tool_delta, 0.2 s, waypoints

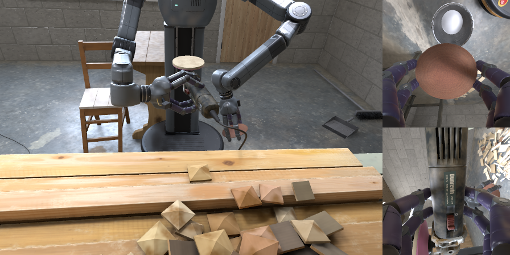R 38 450 870, 94 11 34, -11 99 -2, 58, tips 22 -36 175, 22 42 175, -22 42 175, -22 -36 175. L 240 734 1040, 31 94 -12, 20 5 98, 113, tips 22 67 176, 22 -66 176, -22 -65 176, -22 65 176. Camera 1420, 2 57 82, 100 -4 0

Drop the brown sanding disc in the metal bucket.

R499496499501500501485t500522493i500460487m500459487r500535487 L513506550503498507485t500499501i500504501m500505501r500494501
